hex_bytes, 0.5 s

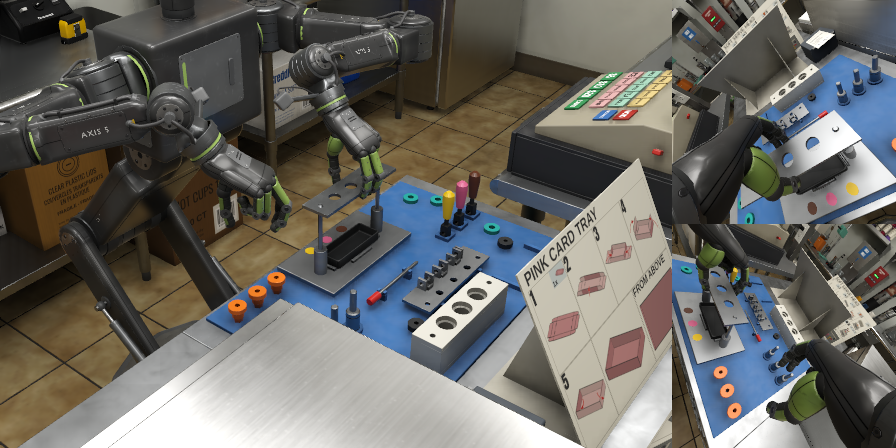R -127 689 1065, 0 100 1, 100 0 -5, 55, tips 15 12 125, 24 82 125, 6 82 125, -10 40 66, -21 39 60. L 32 742 1267, -1 100 -1, -79 0 61, 50, tips 15 -13 124, 23 -78 125, 6 -78 125, -10 -42 56, -22 -41 51. Base. Camera 908, 0 55 84, 100 0 0

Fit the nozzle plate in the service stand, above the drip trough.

8008008008008008006C68008008008008008008008008008008008008008008007FB802AF580981581BA27800800800800800800800800800800800800800800800800800800
